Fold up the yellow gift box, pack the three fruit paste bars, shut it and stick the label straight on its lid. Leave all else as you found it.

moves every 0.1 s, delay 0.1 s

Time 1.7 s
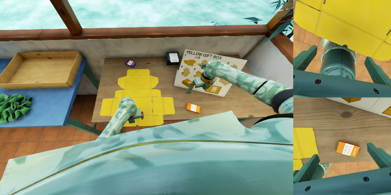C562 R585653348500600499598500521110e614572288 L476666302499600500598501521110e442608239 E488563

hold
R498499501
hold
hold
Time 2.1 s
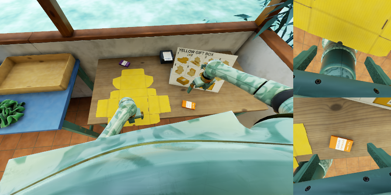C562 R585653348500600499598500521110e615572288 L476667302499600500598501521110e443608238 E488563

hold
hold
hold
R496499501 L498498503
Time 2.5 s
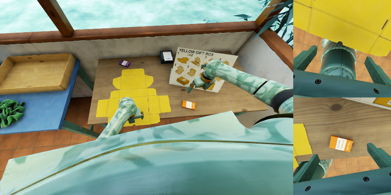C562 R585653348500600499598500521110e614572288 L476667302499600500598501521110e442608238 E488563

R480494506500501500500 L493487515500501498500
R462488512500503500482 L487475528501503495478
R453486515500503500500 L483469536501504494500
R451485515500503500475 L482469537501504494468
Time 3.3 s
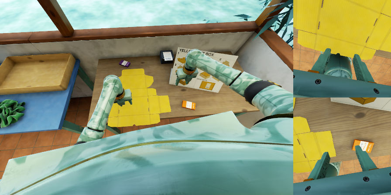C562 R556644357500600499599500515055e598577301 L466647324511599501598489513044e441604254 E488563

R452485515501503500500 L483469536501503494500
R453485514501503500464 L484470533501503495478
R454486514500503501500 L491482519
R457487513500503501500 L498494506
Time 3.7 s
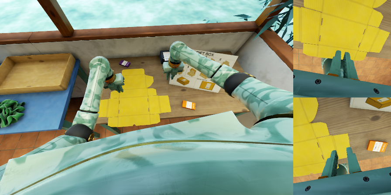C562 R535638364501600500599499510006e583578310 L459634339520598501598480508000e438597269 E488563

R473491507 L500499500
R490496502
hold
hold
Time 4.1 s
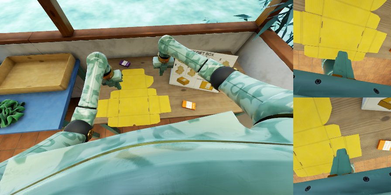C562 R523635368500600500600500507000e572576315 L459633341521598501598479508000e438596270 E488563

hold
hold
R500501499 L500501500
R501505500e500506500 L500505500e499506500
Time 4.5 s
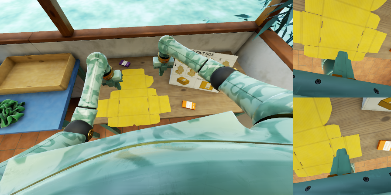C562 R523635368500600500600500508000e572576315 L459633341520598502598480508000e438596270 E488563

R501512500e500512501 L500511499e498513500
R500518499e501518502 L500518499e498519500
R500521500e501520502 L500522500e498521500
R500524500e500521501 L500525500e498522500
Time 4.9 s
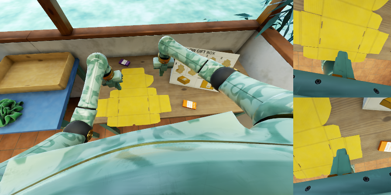C562 R523635367500600500600500508000e573577315 L459633341520598502598479508000e437597270 E488563

R500524500e500521501 L500524500e498521500
R500520499e501520502 L500520499e498521501
R500518499e501520502 L500518499e499521501
R500519500e501520502 L500519500e499521501
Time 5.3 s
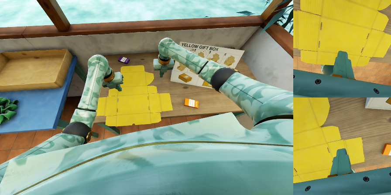C562 R523637366500600500600500508000e573577314 L459635339520598501598480508000e436597269 E488563

R500519500e501520503 L500519500e499521502
R500519500e502520503 L500519500e498521501
R500520499e501520503 L500520499e498522501
R500520499e501520503 L500520499e498521501
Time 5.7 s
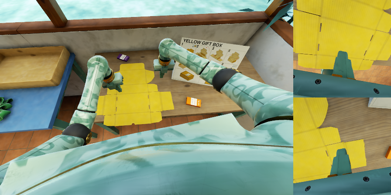C562 R524637365500600500600500508000e574577313 L459635338520598502598480508000e436598267 E488563

R500518500e502519503 L501518499500501499500e498521502
R500519500e502520503 L501519500e497521502
R500519500e502519503 L500519500500500500500e497521502
R500520499e502520504 L499520499e496521502
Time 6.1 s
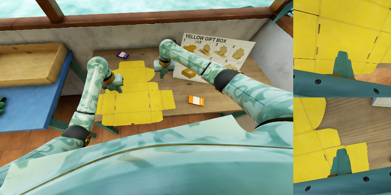C562 R524636363500600500600500507000e576578313 L460635336521598501597479507000e435599266 E488563

R500518499e503519504 L499518499e496521502
R500517499e503518504 L500517500e495521503
R500514500e504517506 L501514500e493520504
R500508500e504511505 L500508500e491515504
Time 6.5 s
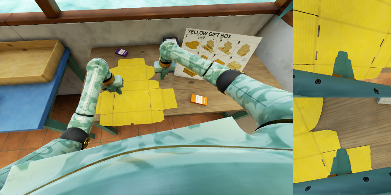C562 R524636360500600500600500508000e578577312 L460634334521598501598479507000e434599264 E488563

R500502500 L500503499e491506503
hold
hold
hold
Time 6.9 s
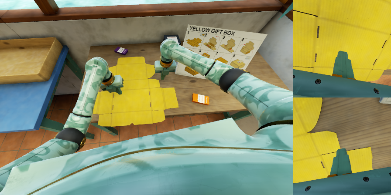C562 R525634359500600500600500508000e579575312 L460632333521598502598479508000e431598264 E488563

hold
E503499
E520496
E546490
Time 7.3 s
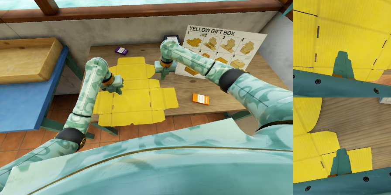C562 R525634359500600500600500507000e579575312 L461632333521598502598479507000e431598264 E488563

E566486
E566486
E545490
hold
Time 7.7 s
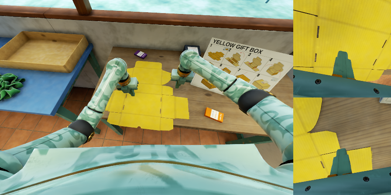C560 R551635350500600500599500485000e594576291 L483633338521598497597479485000e439599278 E501560

hold
hold
hold
hold
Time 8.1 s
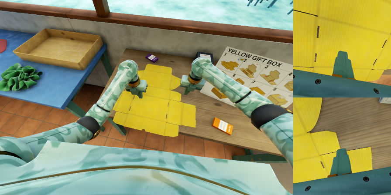C559 R560635345500600500597500477000e598576283 L491633339520598495595479478000e442599282 E506559

hold
R502515498 L502515500
R504530497 L503529499
R503534497 L502532499
R501528499 L501528499
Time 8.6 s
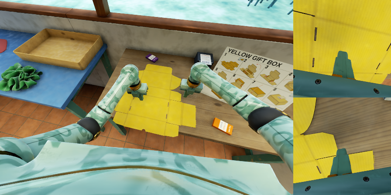C559 R561643344500600500597500477000e596579282 L492641339520598495595479478000e442600281 E506559

R501516499 L500521499
L499515499
L498512498
L498510497
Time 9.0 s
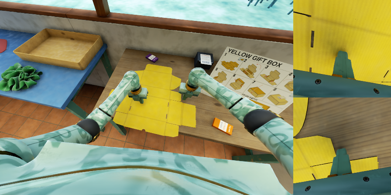C559 R561649344500600500597500477000e594581281 L492650338520598495595479478000e442601280 E506559

L498509497
L498509497
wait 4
R499499501
hold
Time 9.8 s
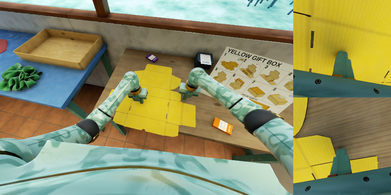C558 R561649344500600500597500477000e594581281 L491650339521598496595479477000e441601280 E506559

R499500501
hold
hold
R499506501
R497511502
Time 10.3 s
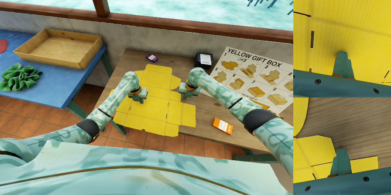C558 R561649344500600500597500477000e594581281 L491650339521598496595479477000e441601280 E506559

R496508502 L498510497
R495503502
R493502503500500500500
R492502503
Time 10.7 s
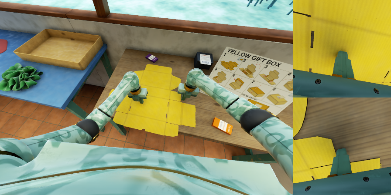C558 R560651345501600500597499477000e592582282 L491650339521598496595479477000e441601280 E506559

R494500502
R496499501
R496496501
R496492501
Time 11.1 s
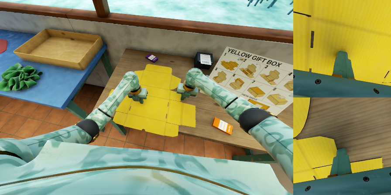C558 R559651345501600499597499477000e591582282 L491650339521598496595479477000e441601280 E506559

R493484502
R490477503
R485473504
R480474505
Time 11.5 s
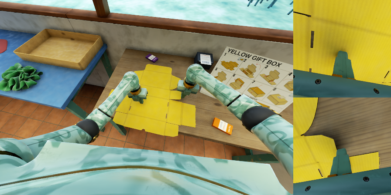C558 R558643346501600500597499477000e592580283 L491650339521598496595479478000e441601280 E506559

R473483506
R467493507
R462500508500497501500 L500510498
R466503509500493501500
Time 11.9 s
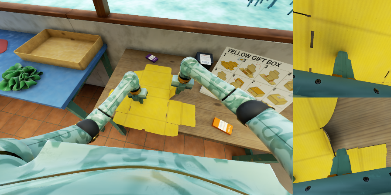C558 R547637348501600500597499478000e588578288 L491650339521598496595479478000e441601280 E506559

R470505508500488501500
R474509507500485500500
R477514506500483500500
R481519505500482500500
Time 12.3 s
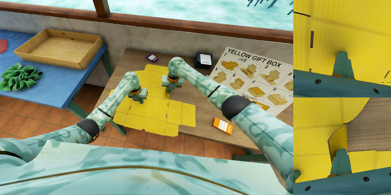C558 R534640351501600499600499496000e577578293 L491650339521598496595479478000e441601280 E506559

R486524504500482500500
R490522501501482500500
R493501490502482499500
R495479478502482498510
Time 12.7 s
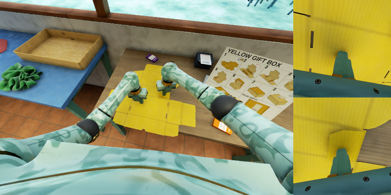C558 R528648351501600500597499524000e568579293 L491650339521598496595479478000e441601280 E506559

R496476469502482497508
R497484463502482497517
R496492460502482497500
R495498458502482497518
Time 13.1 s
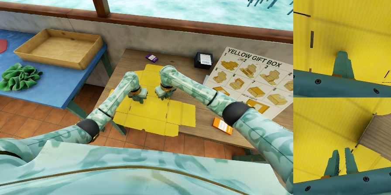C558 R526639337504600506587493549017e578582289 L491650339521598496595479478000e441601280 E506559

R491500458502482497500
R487500459502482497518
R481500461502482497500
R477501462502482496518
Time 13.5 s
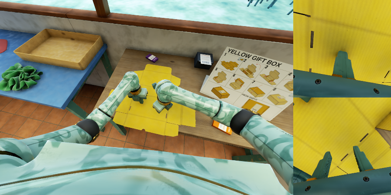C558 R521639319506599512570487570051e584585284 L491650339521598496595479478000e441601280 E506559

R475501463503482496500
R475501465503482497515
R478504470502482497500
R483510477502482497506
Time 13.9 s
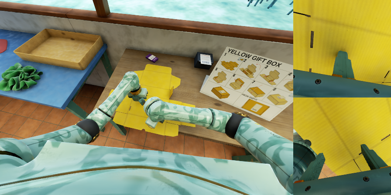C558 R511639303507598518547481586084e579589282 L491650339521598496595479478000e441601280 E506559

R491518488502482497500
R496522496502483497500
R499515500501489499500
hold
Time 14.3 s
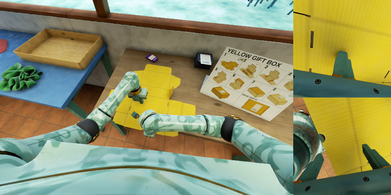C558 R507647298506597523523476594090e575591280 L491650339521598496595479478000e441601280 E506559

R501500501500500500500
R500500501
hold
R500501501
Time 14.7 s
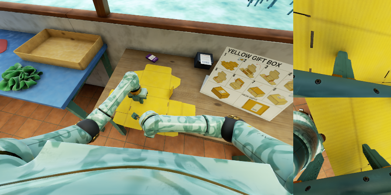C558 R507647298506597524522476595090e576591280 L491650339521598496595479478000e441601280 E506559

R500507503
R501513505 L499510498
R501510506
R501503506
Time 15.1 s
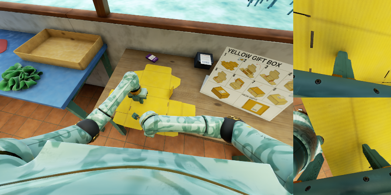C558 R507650299506597523522476595090e575592279 L491650339521598496595479478000e441601280 E506559

R501499507
R502498508
R501493506499500500500
R501488506498500501500
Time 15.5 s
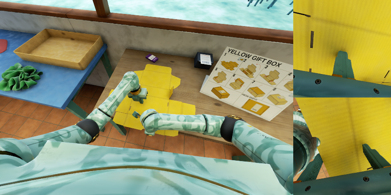C558 R507650301506597523522477595091e576591280 L491650339521598496595479478000e441601280 E506559

R501482508497500501500
R502478511497500501500
R502475514496501501500 L499510497
R503477516495501501500
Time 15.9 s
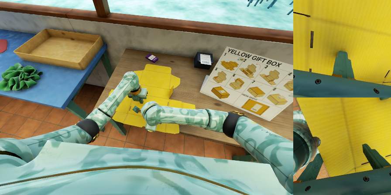C558 R508642303504599517521483596090e577588283 L491650339521598496595479478000e441601280 E506559

R503484520495501502500
R505491525493501502500
R507500529491501502500
R507508531491500502500
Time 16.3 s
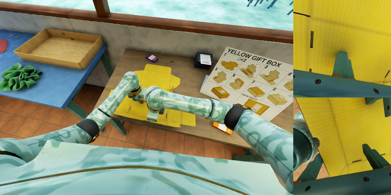C558 R509636311502600506522494597091e578583288 L491650339521598496595479478000e441601280 E506559

R506519525493500502500
R504526516496501501500
R502527508498501500500
R501524503500500500500
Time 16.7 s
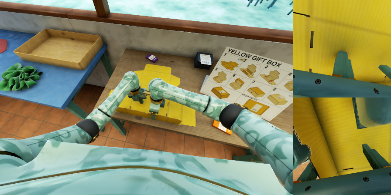C558 R512645319499600495523505597090e576584288 L491650339521598496595479478000e441601280 E506559

R501519500
R502515499
R501509499
hold
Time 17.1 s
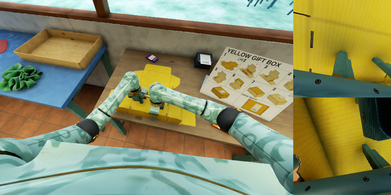C558 R512650320499600498522503597090e574586286 L491650339521598497595479478000e441601280 E506559

hold
R501508499 L497494499499500503500
R502509498 L493480502499500505500
L483479515500500504500
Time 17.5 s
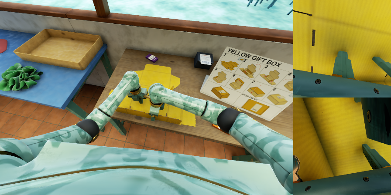C558 R512650319500600499522501597089e574586286 L490648339518598496596481478000e441601280 E506559

L472487528501500505500
L467495534501500505500
L465499535501500504500
L465500534501499504500
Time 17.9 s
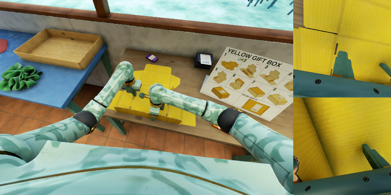C558 R512651319500600499522501597090e575587285 L478643350512599497597488478000e439597287 E506559

L464500535501499505500
L465501535501500505500
L466504533502500505500
L476513523502500505500
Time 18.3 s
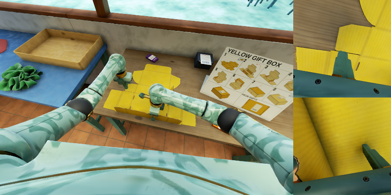C558 R512651319500600499522501597090e575587285 L463643365505600498597495478000e435589297 E506559

L488520512502500504500
L496514505501499503500
L499506502
hold
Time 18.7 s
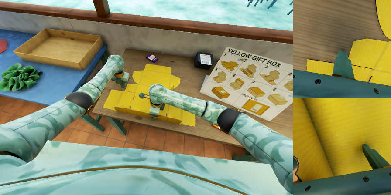C558 R512651319500600499522501597090e575587285 L458649369500600499598500479000e436584301 E506559

hold
hold
hold
L501501501
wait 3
R501510497 L502506500
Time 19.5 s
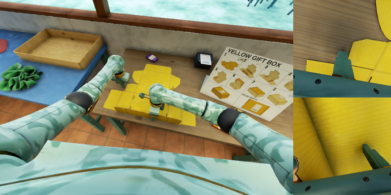C558 R512651319500600499522501597090e575587285 L458649370500600500598500479000e436584301 E506559

R501511497 L504511500
L505509500
L505504500
L506504499
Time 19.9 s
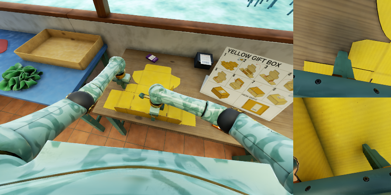C558 R512651320500600500522500597090e575587286 L459651370499600500598501479000e437584302 E506559

L508503499
L506502499
L504500500
L504497500500501499500
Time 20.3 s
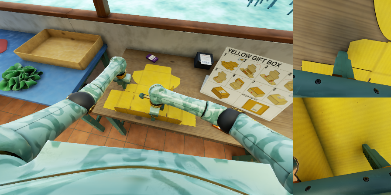C558 R512651320500600500522500597090e575587285 L460651369499600500598501479000e438584302 E506559

L504493500
L507486499
L510479498
L515475497
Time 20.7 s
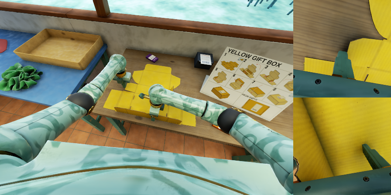C558 R512651319500600501523499597089e575587285 L461646369499600500598501478000e437585301 E506559

L519476496
L527485494
L534494493
L538502492499503498500
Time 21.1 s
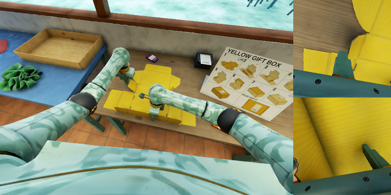C558 R512651320500600501523499597090e575587286 L469636367499600501598501478000e440585301 E506559

L534503494500506499500
L530506494500511499500
L527510495499516500500
L522515496500517500500
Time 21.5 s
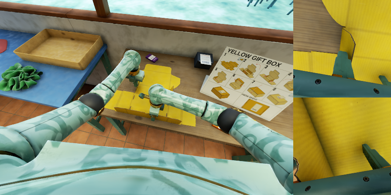C558 R512651320500600501523499597090e575587285 L483638364500600500594500466000e447585300 E506559

L520519496500518499500
L514523498500518500500
L509521497500517500500
L502502485500518499500
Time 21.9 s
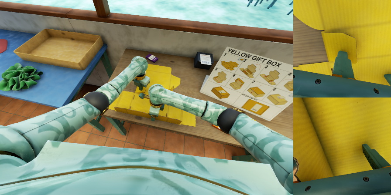C558 R512651320500600501523499597090e575587285 L490647362500600500582500442000e452583301 E506559

L493481473500518499500
L481478471500518500500e469523479
L472487474499518501500e466517482
L464498477499518501500
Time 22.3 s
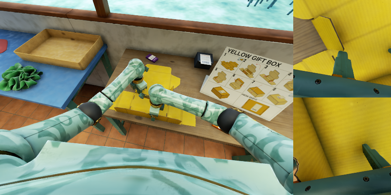C558 R512651320500600501523499597090e575587285 L485641352500600501563501422000e444591294 E506559

L458504479499518500500
L455507480499518500500
L454507481499518500500
L454507481499518500500
